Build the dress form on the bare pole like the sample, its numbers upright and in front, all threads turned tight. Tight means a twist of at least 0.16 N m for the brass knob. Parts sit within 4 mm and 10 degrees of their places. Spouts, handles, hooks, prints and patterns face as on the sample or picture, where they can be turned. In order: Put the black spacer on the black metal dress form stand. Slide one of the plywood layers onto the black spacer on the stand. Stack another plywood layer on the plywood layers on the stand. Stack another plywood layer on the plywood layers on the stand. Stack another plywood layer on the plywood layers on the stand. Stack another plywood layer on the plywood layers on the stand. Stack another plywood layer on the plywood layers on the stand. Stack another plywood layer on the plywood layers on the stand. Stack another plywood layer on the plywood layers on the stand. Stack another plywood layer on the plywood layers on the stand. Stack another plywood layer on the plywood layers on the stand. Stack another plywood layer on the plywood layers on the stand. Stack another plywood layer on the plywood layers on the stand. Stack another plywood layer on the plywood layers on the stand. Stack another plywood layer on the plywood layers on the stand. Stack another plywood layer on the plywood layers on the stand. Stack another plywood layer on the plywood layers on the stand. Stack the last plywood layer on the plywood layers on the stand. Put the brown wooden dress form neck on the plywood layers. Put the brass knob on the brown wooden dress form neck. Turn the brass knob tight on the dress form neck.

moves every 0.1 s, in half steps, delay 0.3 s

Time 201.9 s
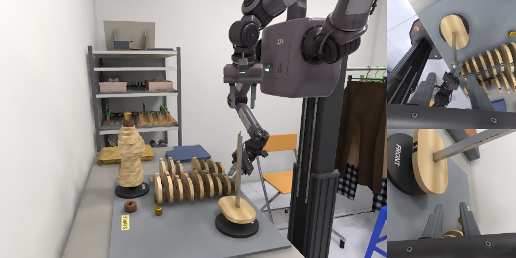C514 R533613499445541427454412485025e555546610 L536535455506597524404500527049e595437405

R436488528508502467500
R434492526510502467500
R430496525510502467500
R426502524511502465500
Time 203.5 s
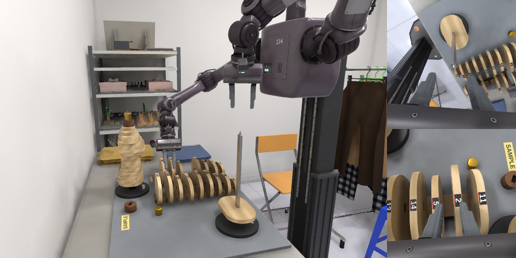C514 R469613520511586451403498475025e514522598 L536535455507597523404500527049e596437405

hold
hold
R500500498
R503500496
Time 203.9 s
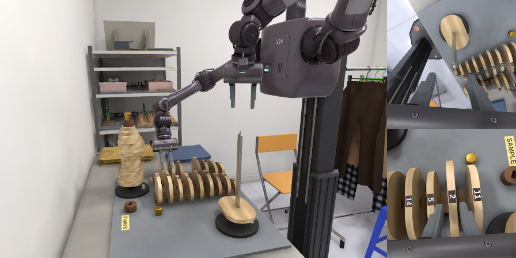C514 R468613521513587453403500475025e513522595 L536535455506597523404500527049e596437405

hold
hold
hold
hold
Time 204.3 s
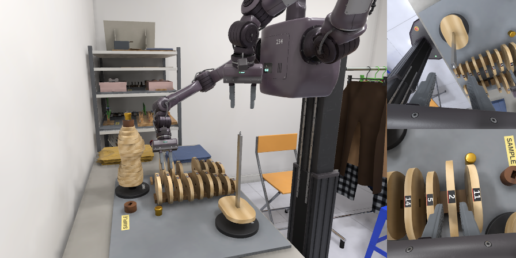C514 R467613520513587453403500475025e513522595 L536535455507597524404500527049e596437405

R502506500
R500516498
R502528498
R502536498
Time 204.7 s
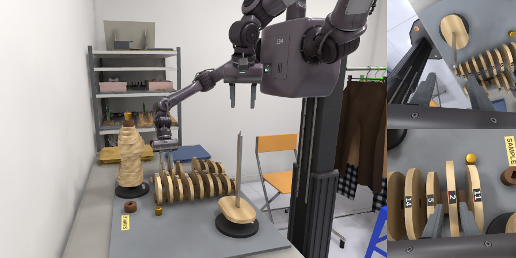C514 R468613520512587453403500475025e513522595 L536535455506597523404500527049e596437405

R502532498
R502520498
R504508501
hold
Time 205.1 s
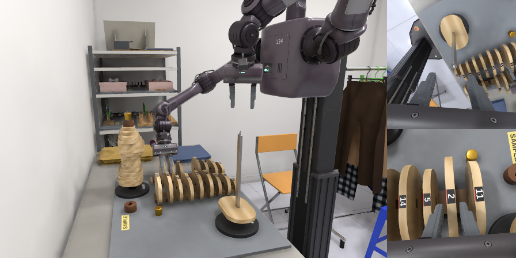C514 R468619520513587453403500475025e513524592 L536535455507597523404500527049e596437405

hold
R502498500500500500475
hold
hold
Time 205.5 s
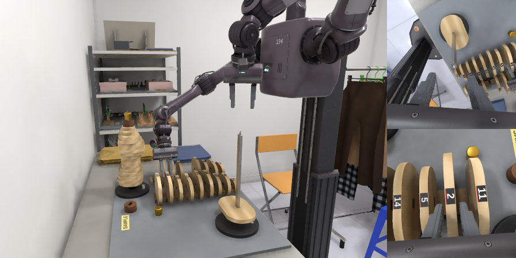C514 R468622520513587453403500475025e513525590 L536535455507597523404500527049e596437405

hold
hold
hold
hold
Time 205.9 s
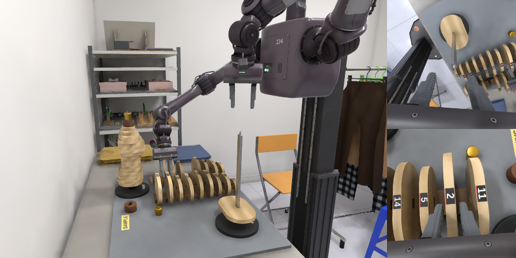C514 R468622520513587453403500475018e513525590 L536535455507597524404500527049e596437405

hold
hold
hold
R504496501
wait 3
R504482503
R504462499
R508440485
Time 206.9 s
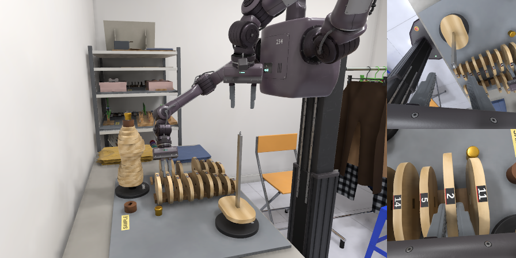C514 R468622520513588453403500475015e513525590 L536535455507597523404500527049e596437405

R512422471498500502500
R519418464497500504500
R525424463495500507500
R531434466492498515500e508484533
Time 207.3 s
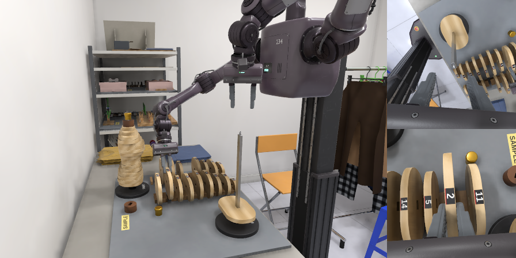C514 R468615518513588453403500475015e513523593 L536535455507597523404500527049e596437405

R536444469489496521500
R544456474488496527500
R547464478486496530500
R551466479486496532500
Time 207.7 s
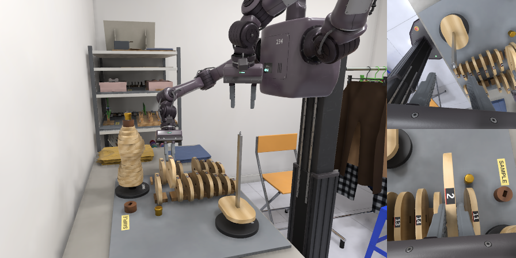C514 R473599510506587451404493474015e514519601 L536535455507597524404500527049e596437405

R551464479486496532500
R551464479484496532500
R551464479484496532500
R551462479486496532500
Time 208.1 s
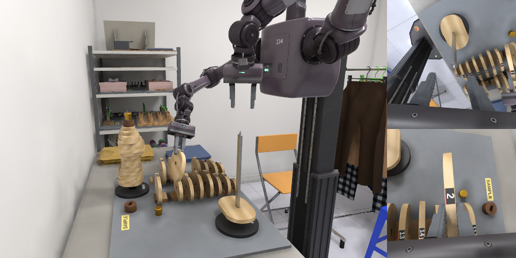C514 R483590505489581443409469474015e521518612 L536535455507597524404500527049e596437405

R550458476484496532500
R548454474482496532500
R546450474482498532500
R544444474482500532500
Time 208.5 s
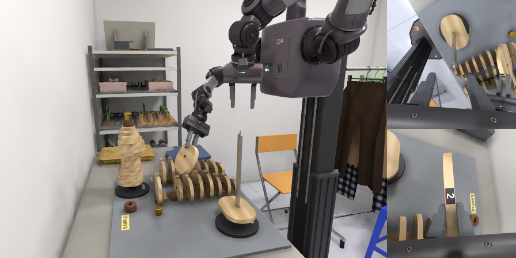C514 R494582500471570434420444476015e529518619 L536535455507597524404500527049e596437405

R544440472482500532500
R542436469480500532500
R540434469480500530500e513538480
R545438468482502530500
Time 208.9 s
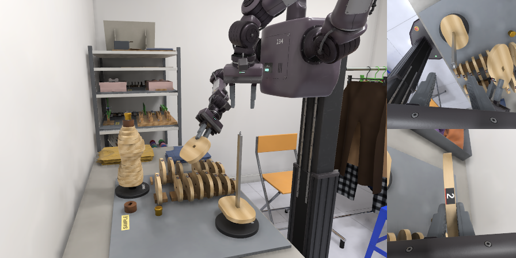C514 R504572494458552426437424483015e535521622 L536535455507597524404500527049e596437405

R549444468486504532500
R555456469490506533500
R563466466492508531500
R571478467496512530500
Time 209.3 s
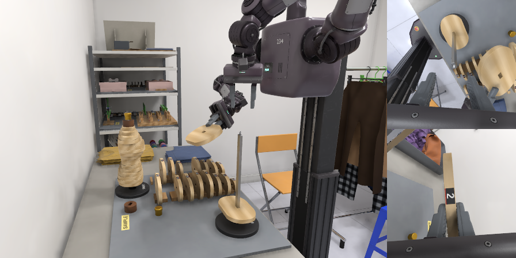C514 R513558487448530420456411495015e539530618 L536535455507597523404500527049e595437405

R577488466500514530500
R579498466504514531500
R575504470505514527500
R557506477503512521500
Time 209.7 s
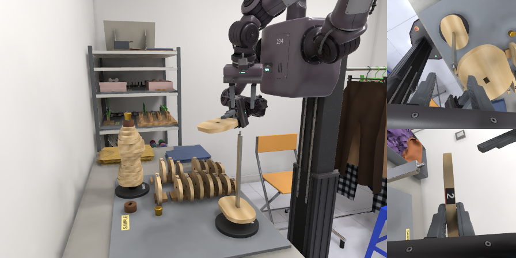C514 R526551480438513422477403502015e550547605 L536535455507597523404500527049e595437405

R536504487502508512500e554514473
R517502496e535506495
R506500503500500502500
hold
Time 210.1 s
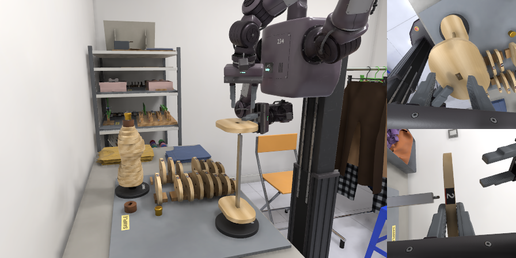C514 R542552473429502430497400500015e566558590 L536535455506597524404500527049e595437405

hold
hold
hold
hold
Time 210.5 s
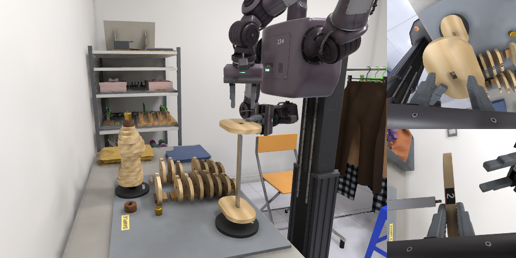C514 R544552472428501431500400500015e570559589 L536535455507597524404500527049e595437405

R501500504
hold
hold
hold
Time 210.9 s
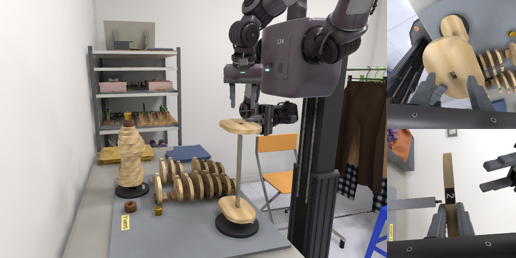C514 R544552472428501431500400499015e570559589 L536535455506597524404500527049e595437405

hold
R502502502
R502510502
R499516504
R499522504
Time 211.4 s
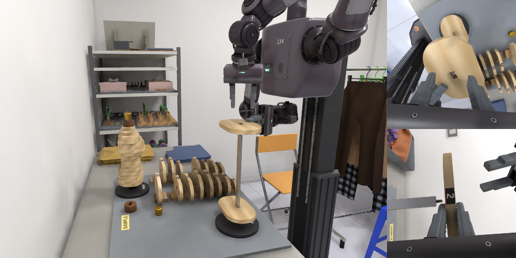C514 R544552472428501431499400500015e570558589 L536535455507597524404500527049e595437405

R501528504
R501534504
R502552502
R502574502
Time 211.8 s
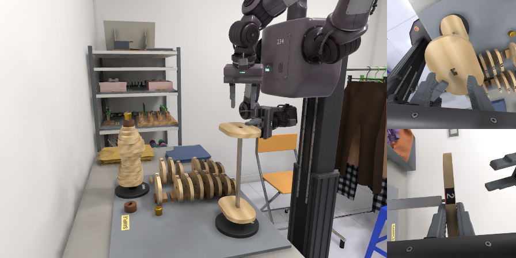C514 R543556472428501431500400500015e570558589 L536535455507597524404500527049e595437405

R502590502
R504600503e509504481
R502604502
R502606502
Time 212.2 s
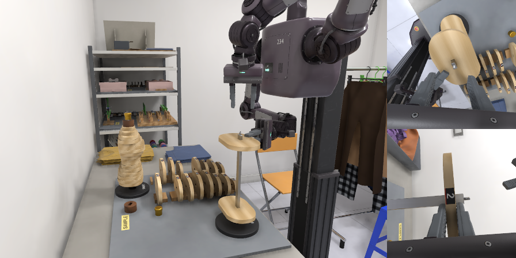C514 R543568472428500431500400500015e571558589 L536535455507597524404500527049e595437405

R502606502
R502604502
R502604502
R502600502
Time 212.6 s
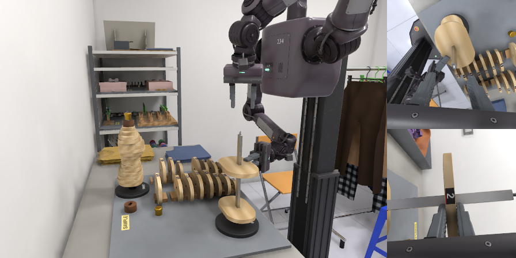C514 R543591472428500431500400500015e575560584 L536535455507597524404500527049e595437405

R502578502
R502552502502500500510
R502526502502500500509
hold
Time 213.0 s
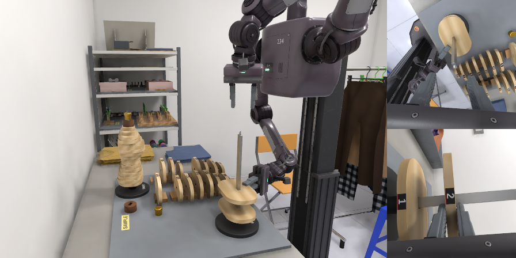C514 R543614472428500431500400500015e583561571 L536535455507597524404500527049e595437405

hold
R501500504500500500500
hold
hold
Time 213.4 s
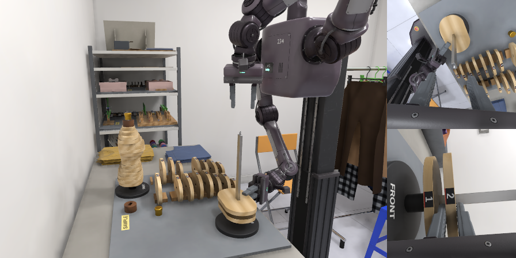C514 R543621472428500431500400500022e586560563 L536535455507597524404500527049e595437405

hold
hold
hold
R499498504
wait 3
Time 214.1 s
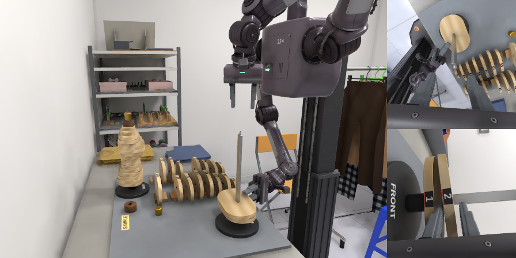C514 R544622472428500431500400500024e586560563 L536535455507597524404500527049e595437405

R513498512
R525498525498496500500
R535496541498494498500
R532494551501494496500
R499486556500494486500e458498591
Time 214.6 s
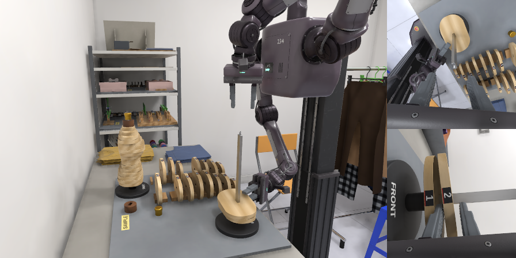C514 R544622473428500431500400499024e586560564 L536535455507597524404500527049e595437405

R460476557499496476500
R436470558500498470500
R428468557500498468503
R424466556501498466500
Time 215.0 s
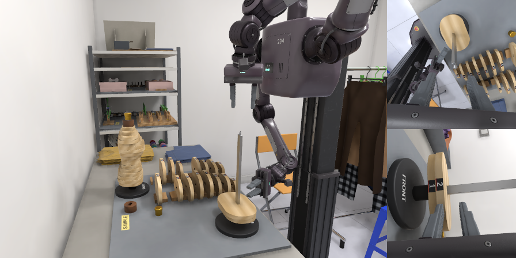C514 R548620483431504428494400500024e583560579 L537535455506597524404500527049e595437405

R424464556502498466500
R426466559502496466500
R426470559502494468500
R424474558504494468500
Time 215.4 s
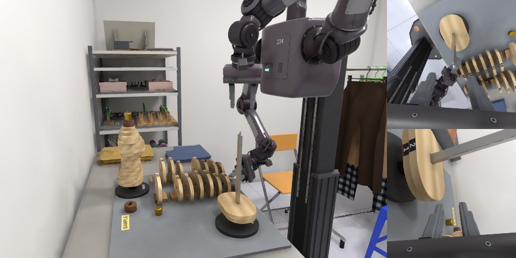C514 R533614496435522427469405498024e566552604 L536535455507597524404500527049e595437405

R422478558506492469500
R422482558508490469500
R424484558508490469500
R424488558510488469500
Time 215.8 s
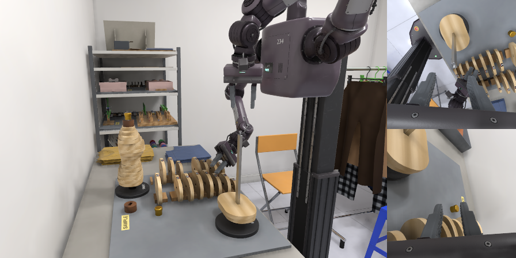C514 R516607509446540426446416494027e553536621 L536535455506597524404500527049e595437405

R425492561510488469500
R427496563512490469500
R431500563514492470500
R433504564514494470500e466488485
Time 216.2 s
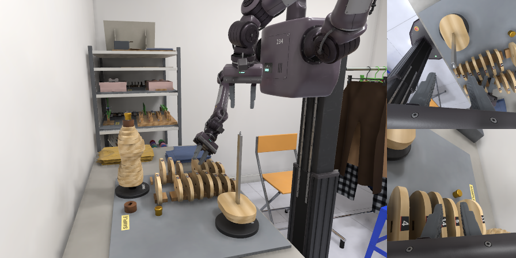C514 R498604522463555425429431484027e543518629 L536535455507597523404500527049e595437405

R435510566516498470500e462496479
R439514567518500470500e460506470
R443518567518502470500e455512462
R445522567520504470500
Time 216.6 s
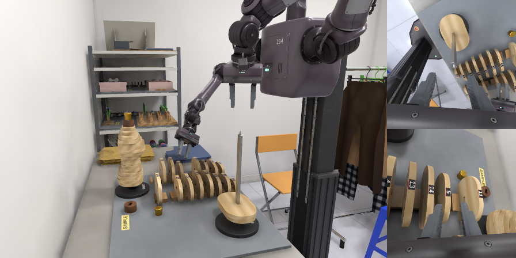C514 R481604536482569430416452475027e537511629 L536535455507597523404500527049e596437405

R447526568522506473500
R451524566522506473500
R457524563520506474500
R468516546515506480500
